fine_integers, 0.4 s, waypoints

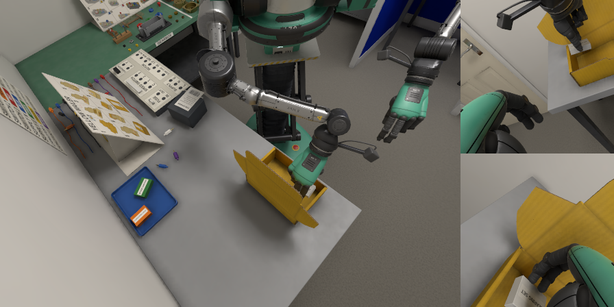R 578 -9 909, 0 0 -100, 72 -69 0, 33, tips 15 22 124, 25 71 125, 6 69 125, -10 43 56, -22 41 51. L 439 242 967, 13 -6 -99, -88 46 -15, 60, tips 15 -9 124, 24 -84 125, 6 -84 125, -10 -40 66, -22 -39 60. Base. Camera 811 -163 1559, -49 -9 -87, 3 99 -12
57787,-851,90851,-28869,-12371,-15,3345,1512,2169,12432,2463,7144,12535,596,6884,12474,-1003,4296,5601,-2181,4136,5088,43912,24152,96669,-15825,26112,-1891,5980,1504,-926,12428,2390,-8412,12527,617,-8400,12541,-1002,-3976,6642,-2162,-3859,5958,0,0,0

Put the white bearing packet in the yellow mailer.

58127,-1138,85736,-28874,-12374,-20,1839,1691,3627,12133,2311,6189,12320,528,6347,12333,-1015,4321,5584,-2143,4137,5087,43925,24184,96654,-15826,26112,-1893,5968,1512,-965,12426,2387,-8365,12526,615,-8367,12548,-1003,-3997,6628,-2122,-3909,5926,-4,-6,2
